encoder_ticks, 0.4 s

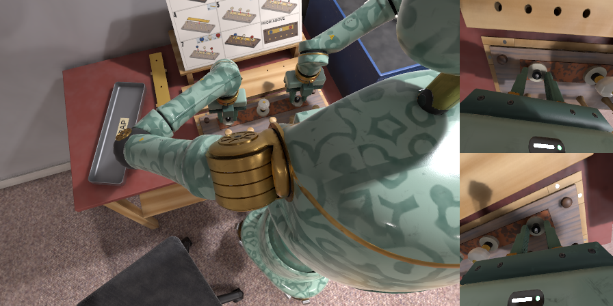R joints 97 7 -129 97 -110 60 -100, 395 -32 46, 0 0 -100, -10 -100 0, 31. L joints 46 46 -67 114 89 -108 90, 376 210 46, 0 0 -100, -10 -100 0, 34. Torso joints 369. Base. Camera -84 284 865, 38 -6 -92, -22 -98 -3
3146,2127,581,3146,793,2728,916,31,2572,2574,1284,3341,3061,817,3069,34,369,0,0,2048

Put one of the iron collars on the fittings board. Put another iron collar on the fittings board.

3147,2127,581,3146,794,2728,915,0,2571,2575,1285,3340,3060,819,3067,0,369,0,0,2048
